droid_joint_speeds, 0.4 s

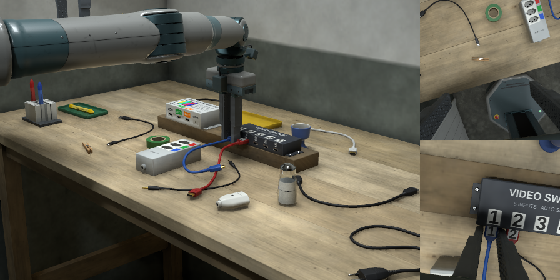R joints 90 1 -102 38 -81 82 -152, 792 -39 52, 0 0 -100, 14 -99 0, 22. L joints 122 40 -93 113 -61 97 -106, 490 182 343, 0 0 -100, 0 -100 0, 128. Torso joints 650. Camera -137 -1403 573, 51 80 -31, 84 -54 -1

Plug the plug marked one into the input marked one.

[0.13, 0.10, 0.03, 0.23, 0.03, 0.09, 0.13, 0.83, 0.00, 0.00, 0.00, 0.00, 0.00, 0.00, 0.00, 0.00, 0.000]
